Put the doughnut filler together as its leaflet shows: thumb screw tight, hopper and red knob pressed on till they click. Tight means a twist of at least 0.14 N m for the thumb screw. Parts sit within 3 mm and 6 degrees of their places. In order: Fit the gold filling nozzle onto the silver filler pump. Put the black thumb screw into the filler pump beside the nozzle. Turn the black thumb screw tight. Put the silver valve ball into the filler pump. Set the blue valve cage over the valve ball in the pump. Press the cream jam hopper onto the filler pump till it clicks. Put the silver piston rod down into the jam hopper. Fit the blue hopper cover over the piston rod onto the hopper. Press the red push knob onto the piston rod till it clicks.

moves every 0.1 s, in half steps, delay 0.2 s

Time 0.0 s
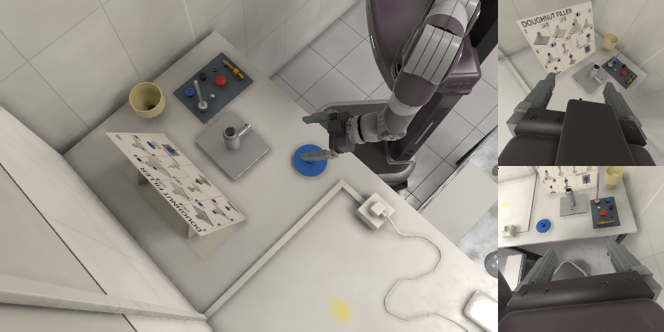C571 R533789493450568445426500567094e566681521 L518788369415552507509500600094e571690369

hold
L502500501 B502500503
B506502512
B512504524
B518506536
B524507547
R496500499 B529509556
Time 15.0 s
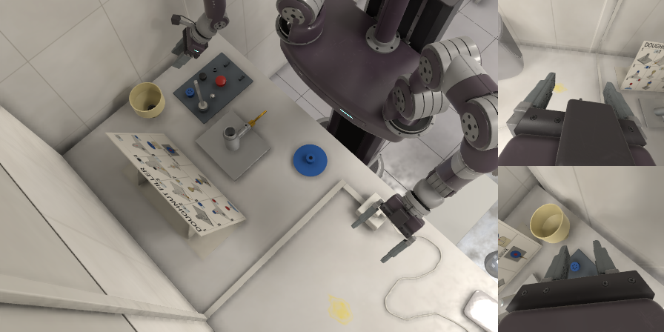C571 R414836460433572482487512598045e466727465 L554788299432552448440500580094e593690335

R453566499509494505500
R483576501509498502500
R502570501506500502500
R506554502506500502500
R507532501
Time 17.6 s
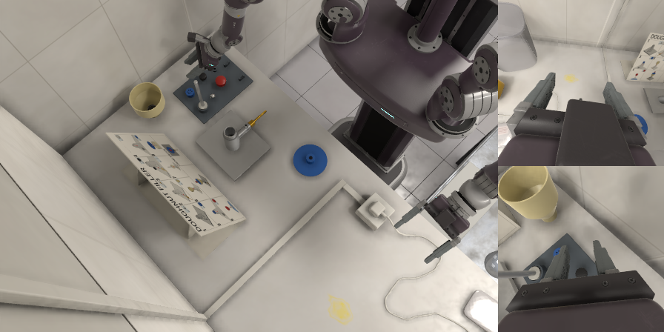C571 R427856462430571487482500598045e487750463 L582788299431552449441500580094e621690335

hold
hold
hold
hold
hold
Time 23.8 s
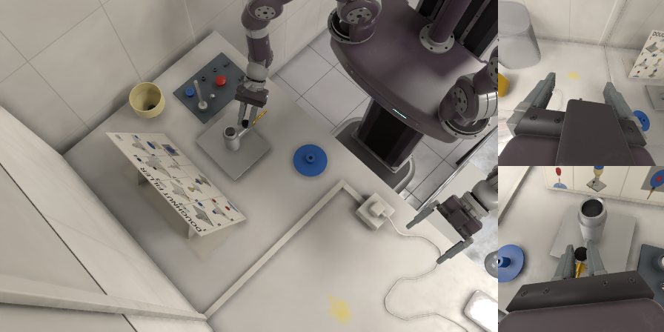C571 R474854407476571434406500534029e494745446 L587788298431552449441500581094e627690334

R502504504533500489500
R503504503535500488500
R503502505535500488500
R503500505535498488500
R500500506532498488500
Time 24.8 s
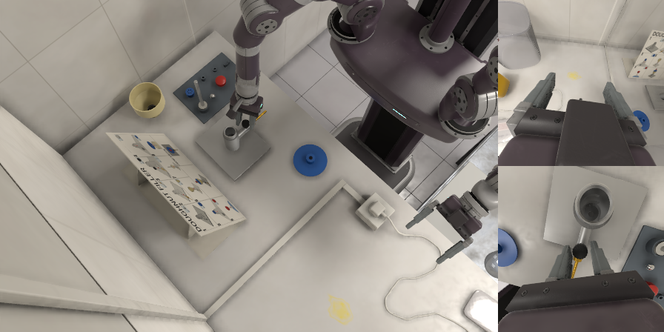C571 R475856409493597478406501534036e491732425 L587788299431552449441500581094e626690334

R503500505521470494500
R505500504510428498500
R502498501500400500500
R502498501497392500500
R502498501497390500500
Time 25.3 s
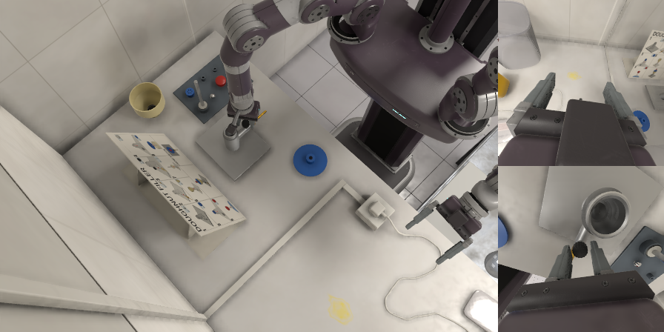C571 R475856409500600500401500510036e483730414 L587788298431552449441500581094e627690334

R502498501499390502500
R502500501499392502500
R502500501500392500500
R502498501498392499500
R503498503498392499500
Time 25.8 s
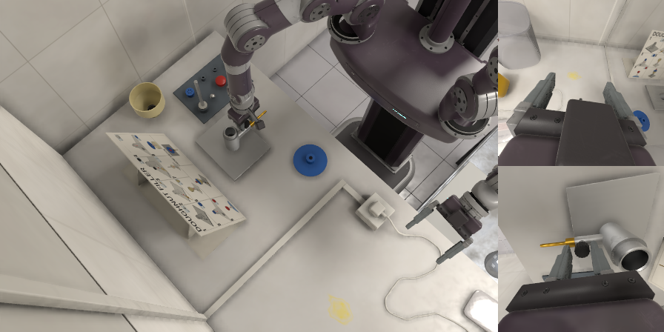C571 R475856409500600499439499421036e484730414 L587788298431552449441500581094e627690334

R500498503499392502500
R502498501499392502500
R503498503498392499500
R503498503498392499500
R502500501500392500500
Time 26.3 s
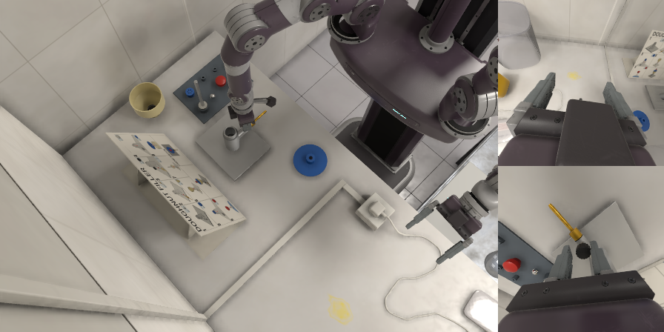C571 R475856409500600500535500406036e484730414 L587788298431552449441500581094e627690334

R502500501499392502500
R503500503497392500500
R502498501497392500500
R503498503498410499500
R500498503498438499500e485498495 Le499500502
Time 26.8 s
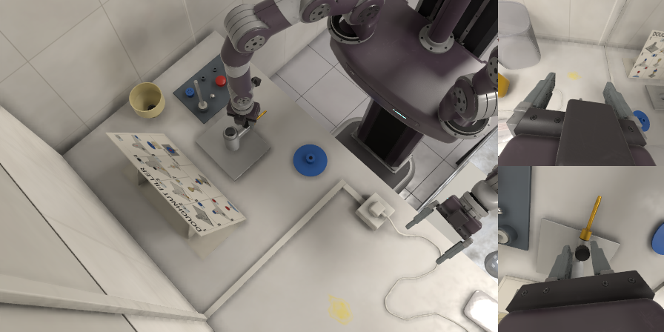C571 R475856409500600500598500481036e484730414 L587788298431552449441500581094e627690334

R499498502497456500500
R502500501497462500500
R502500501500462500500
R502498501500454500500
R502498501499430502500
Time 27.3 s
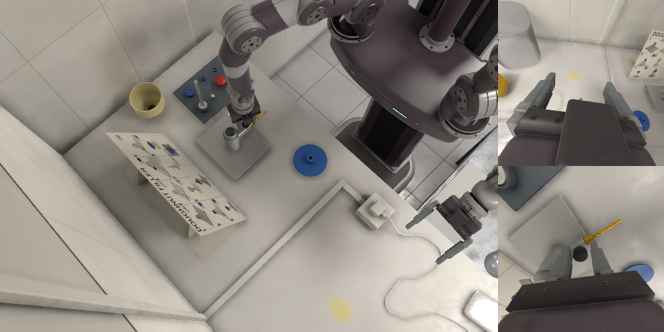C571 R475856409500600500592500540036e482730413 L587788298431552449441500581094e627690334

R502498501497406500500
R499498502498394499500
R500498503498392499500
R502498501499392502500
R502498501499392502500
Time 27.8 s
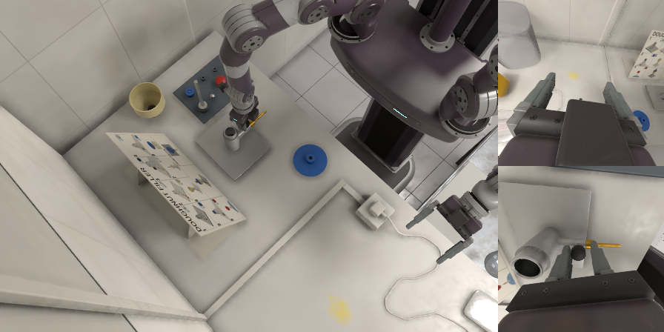C571 R475856409500600499544500590036e482730413 L587788298431552449441500581094e626690335

R502498501498392499500
R502498501498392499500
R500500503497392500500
R500498503499402502500
R502498501500440500500
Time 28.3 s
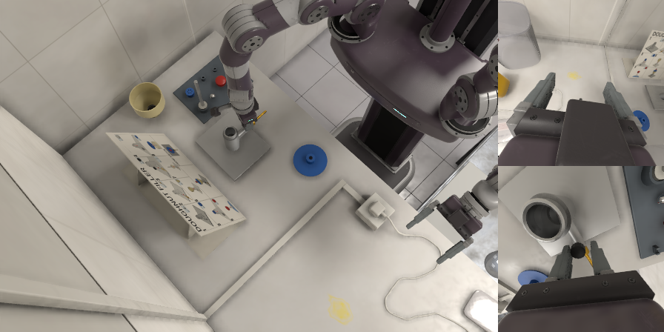C571 R475856409500600500447501584036e482730413 L587788298431552449441500581094e627690335

hold
hold
hold
R500494497
R499492492500500500482
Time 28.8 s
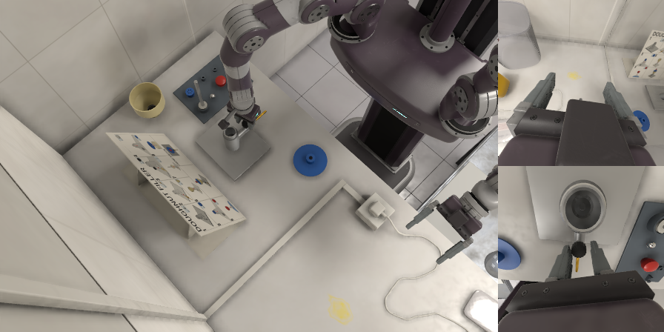C571 R475856409500600500414500551036e483730413 L587788298431552449441500581094e626690335

R501494493
hold
hold
R497496497499508502492
R497496497499546502500
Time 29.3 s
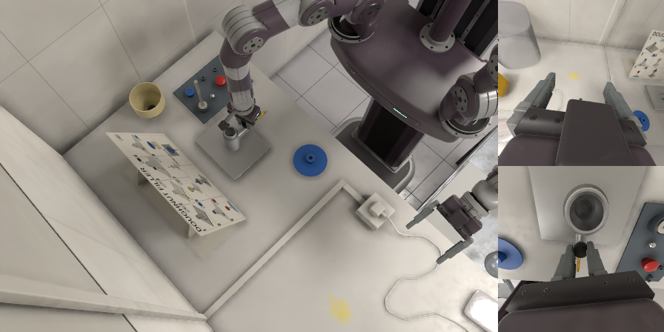C571 R475856408501600500414500551024e482729412 L587788299431552449441500581094e626690335

R497496497500588503500
R497496497500608503500
R496496499502612501500
R496496499502612501500
R496496499502612501500
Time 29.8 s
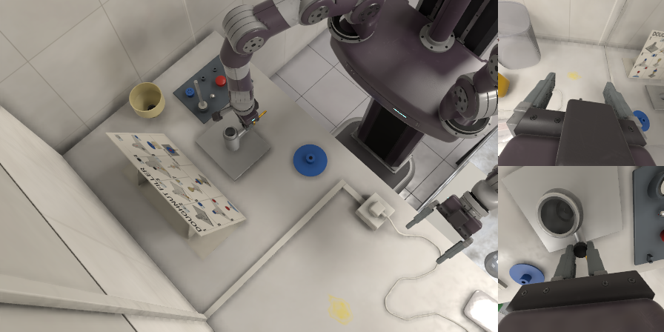C571 R475856408501600500451501587024e483729412 L587788298431552449441500581094e626690335

R497498500503612503500
R496498502504612501500
R496496502503612500500
R496496502503612500500
R497496503503612500500
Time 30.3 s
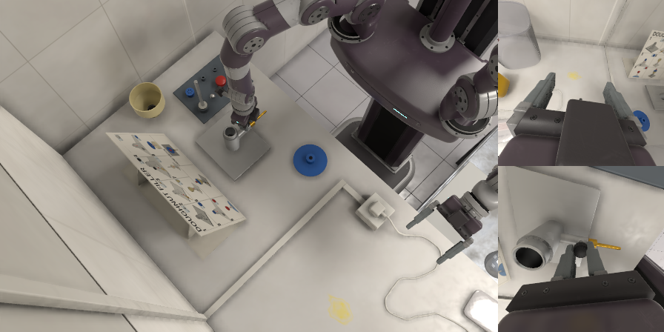C571 R475856408500600499549501587024e482729412 L587788298431552449441500581094e626690334

R497496503503612500500
R497496503503612500500
R500496503504612498500
R500496503501612498500
R500496503501612498500
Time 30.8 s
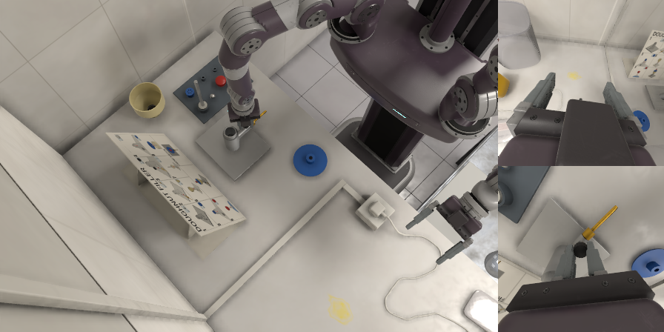C571 R475856408499600499600501504024e481729412 L587788298431552449441500581094e627690335

R500496503500612500500
R502496504502612501500
R503496503502612501500
R503496503502610501500
R503496503502610501500
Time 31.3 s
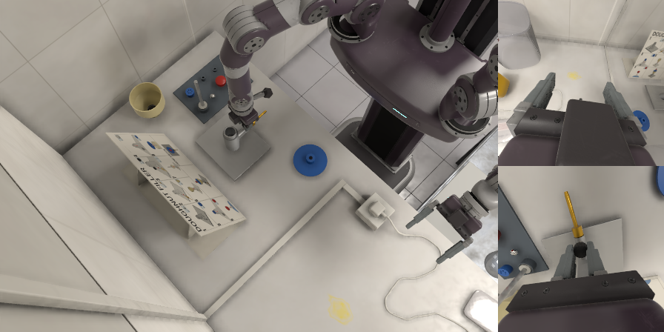C571 R474856408500600500555500416024e483730412 L587788299431552449441500581094e626690335

R504496501503610500500
R503496500503610500500e491498492
R503496500503608500500e495498493
R503496500502608501500e498498496
R503496500502610501500e500498497
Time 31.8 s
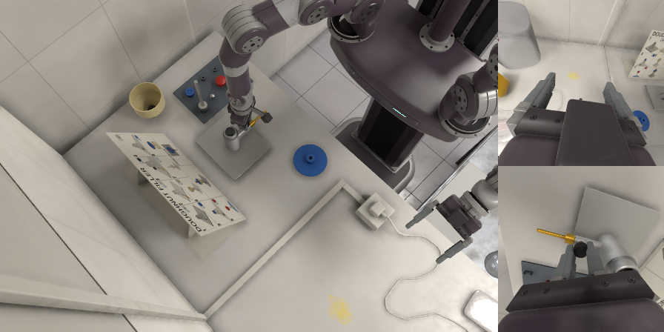C571 R474856408500600500456500410024e482729412 L587788299431552449441500581094e626690334

R503496497502610501500e500498497
R503496497502610501500e498498496
R503496497502610501500e497498497
R500498497502608501500e497498497
R500498497502608501500e497498497
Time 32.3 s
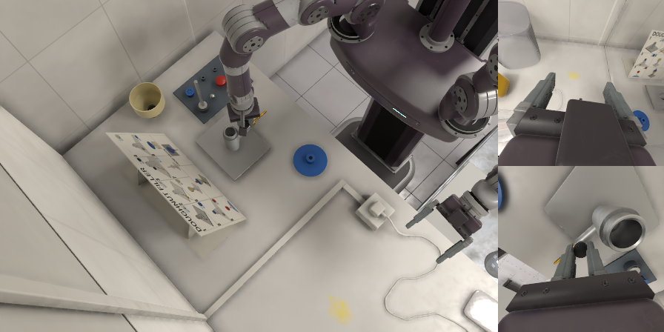C571 R475856409500600500400500490024e482729412 L587788299431552449441500581094e626690335

R500496497502604501500e497498497
R500496497500570500500e498498496
R497496497500534500500
R497496497502518501500e497500497
R497496497500514503500e497498497
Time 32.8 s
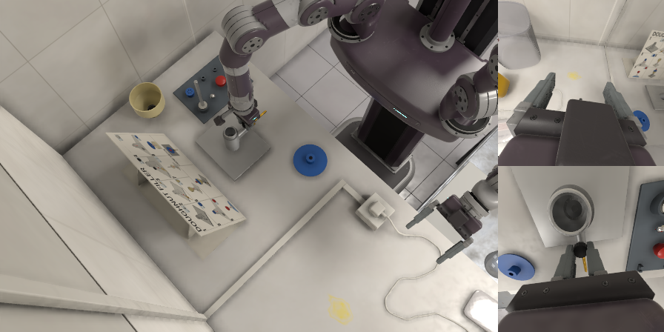C571 R475856409501600500431500572024e482729412 L587788298431552449441500581094e627690334

R497496497499514502500e500498500
R497496497500514503500e497498497
R497496497500512503500e498498499
R493496496500512503500e498498499
R493496496500514503500e498498499
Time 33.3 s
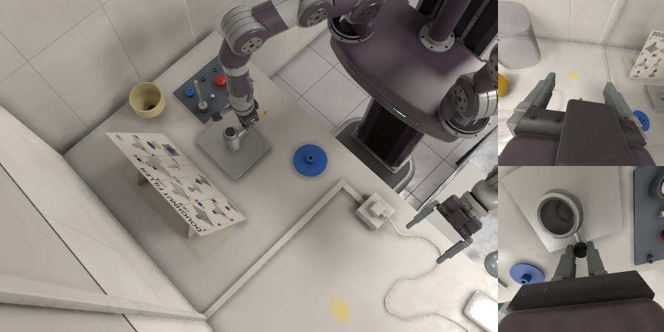C571 R475856409501600501444500583024e482729412 L587788298431552449441500581094e626690335

R497498497499514502500e502498501
R497498497499514502500e504498501
R497498497499514502500e503498500
R497498497502512501500e503498500
R497498497502512501500e501498498
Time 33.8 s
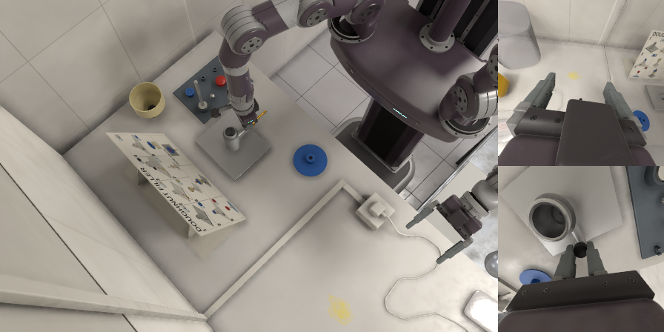C571 R475856409501600500455501589024e482729412 L587788299431552449441500581094e626690335

R497498497502538501500e502498501
R497498497502576501500e501498498
R497498497502600501500e503498500
R497498497502608501500e503498500
R497498497502610501500e503498500
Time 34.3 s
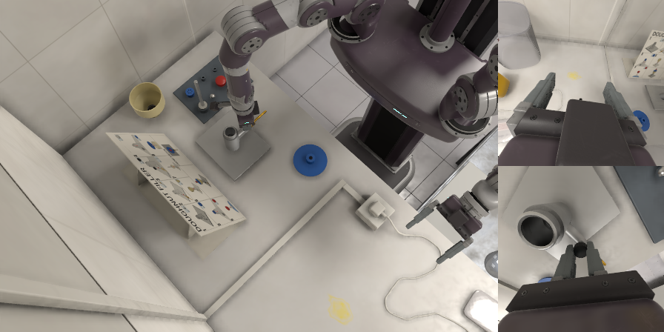C571 R475856408501600500489500599024e482730412 L587788299431552449441500581094e626690335

R496498499503610500500e506500502
R496498499503608500500
R497498500501608498500
R497498500501610498500e498498499
R497498500501610498500e500498500
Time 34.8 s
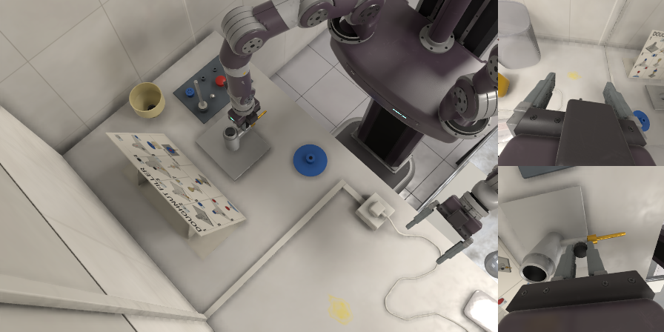C571 R475856408500600499579500562024e482730412 L587788298431552449441500581094e626690335

R497498500501610498500
R497498500501608498512
R499498502500580500500
R499498502500538500500
Re507502504
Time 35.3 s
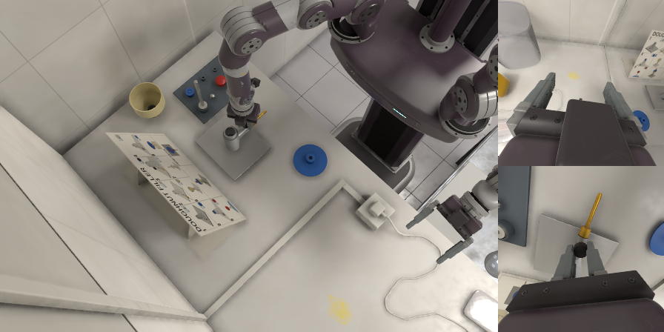C571 R475856408500600500594500465024e481730411 L587788298431552449441500581094e626690335

hold
hold
hold
R502498501
hold
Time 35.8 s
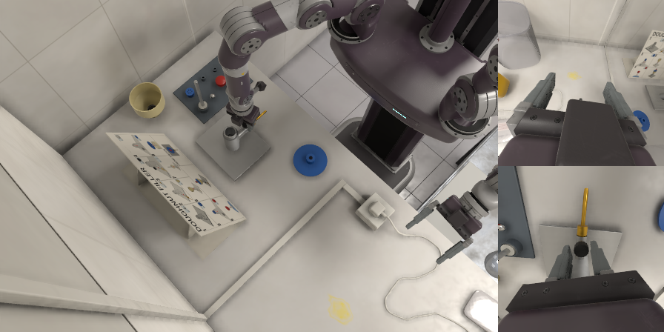C571 R475856408500600500586500449036e481729412 L587788298431552449441500581094e626690335

hold
R502498501500492500500
R502498501500456500500
R502498501499416502500
R502498501499396502500
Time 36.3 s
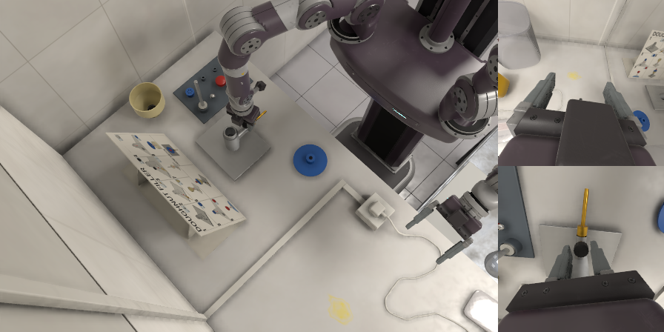C571 R475856408500600500588499452036e481729412 L587788298431552449441500581094e626690335

R502498501499392502500
R502498501498392499500
R502498501498392499500
R502500501499392502500
R500498500499392502500
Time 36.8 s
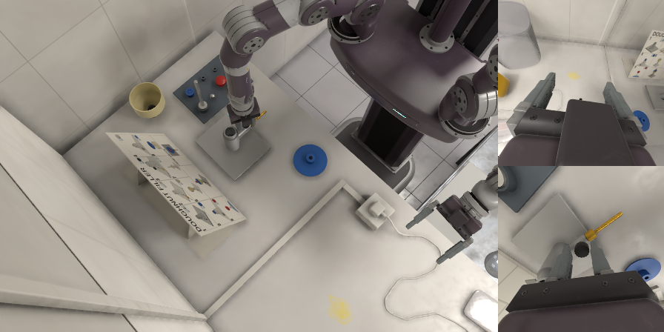C571 R475856408500600499592500539036e482729412 L587788298431552449441500581094e626690335

R502498501500394500500
R502498501498394499500
R502498501497392500500
R502500501497392500500
R502498501499394502500
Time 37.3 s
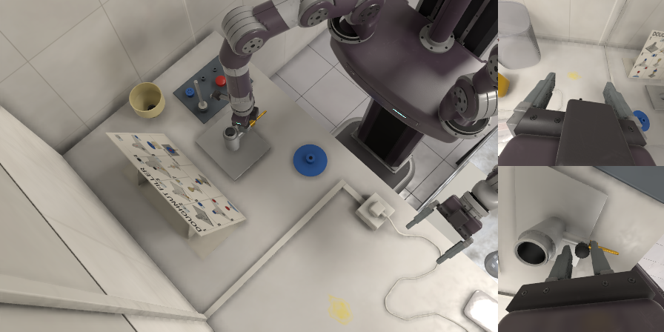C571 R475856408501600500516500599036e482729412 L587788298431552449441500581094e626690335

R502498501499394502500
R502498501497394500500
R502498501498394499500
R500498503498392499500
R502500501497392500500
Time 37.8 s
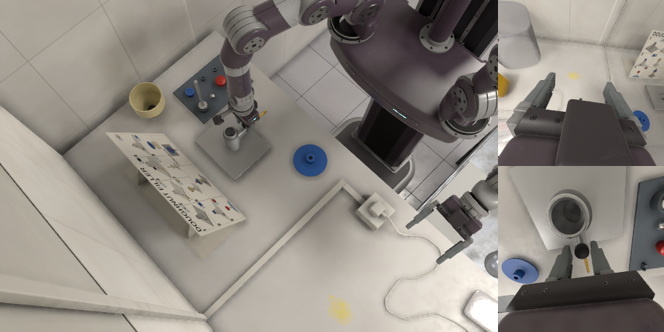C571 R475856408500600500426500567036e483729412 L587788298431552449441500581094e626690335

R502500501497394500500
R502498501499394502500
R503498503499394502500
R502498501498392499500
R503498503498392499500
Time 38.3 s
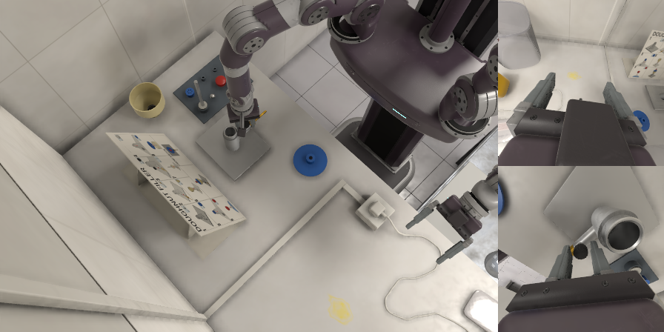C571 R475856408500600500404500473036e483730412 L587788298431552449441500581094e626690335

R502500504498394499500
R500498503497394500500
R503498503497394500500
R503498503497392500500
R503500503500392500500
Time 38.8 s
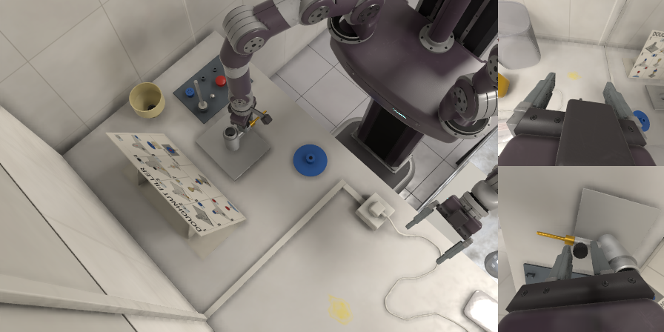C571 R475856408500600500471500404036e483730413 L587788298431552449441500581094e626690335

R502500501500394500500e509502502 Le501500498
R502500501497394500500
R502498501497392500500
R502496501497392500500e509500505 Le501500498
R502498501498392499500
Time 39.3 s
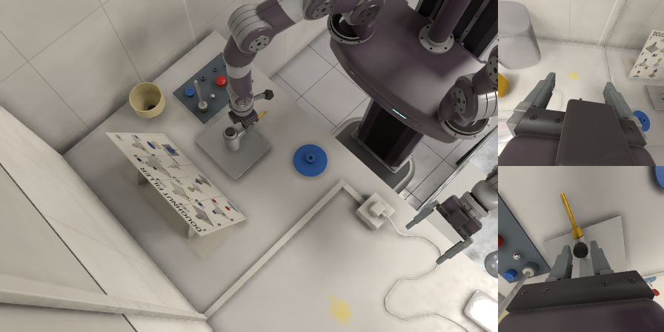C571 R475856408500600500565500424036e486730414 L587788298431552449441500581094e626690335

R502498501498392499500
R502500501497392500500
R502500501497392500500
R502498501499392502500
R502498501499392502500
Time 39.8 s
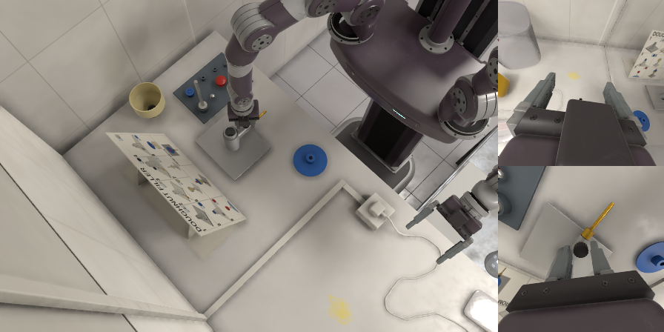C571 R475856408500600499599500514036e487730415 L587788298431552449441500581094e626690335

R502498501498392499500
R500498503498392499500
R500498503497392500500
R502498501497398500500
R502498501499430502500
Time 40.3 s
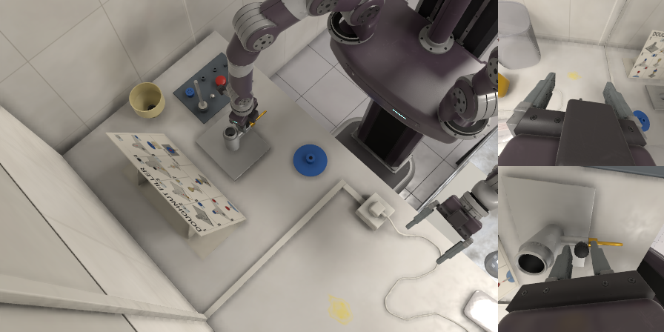C571 R475856408501600500541500591036e488731415 L587788298431552449441500581094e626690335

R502500501500466500500
R502500501500482500500
R502498501500486500500
R502498501500486500500
R502498501498486499500
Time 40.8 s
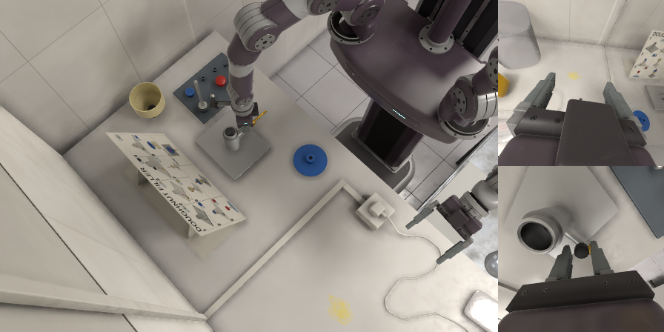C571 R475856408500600500486500599036e489731415 L587788298431552449441500581094e626690335

R500498503497486500500
R496498502502486501500e479496490 Le499500502
R496498502502486501500
R504500501500486500500
R506500502497486500500
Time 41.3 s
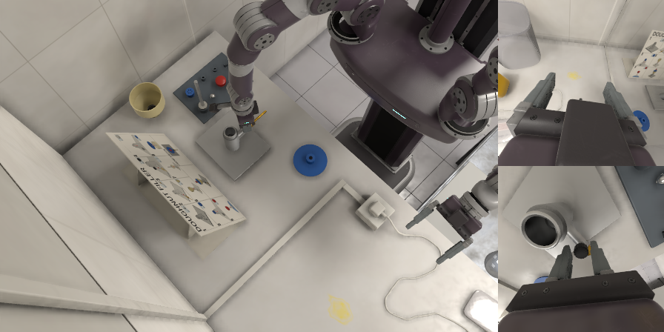C571 R474855408500600500473500596036e488730414 L587788298431552449441500581094e626690335

R504498501497484500500
R502498501498484499500
R502498501498486499500
R502500501498466499500
R499498502498428499500
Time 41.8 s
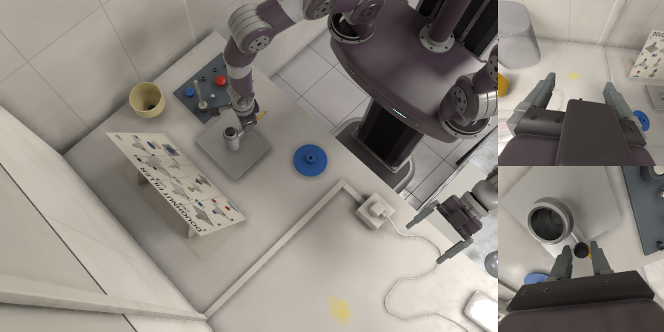C571 R475856408500600500460500592036e485730413 L587788298431552449441500581094e626690335

R499498502498400499500
R500498503497392500500
R503500503497392500500
R502498501498392499500
R500498500498392499500
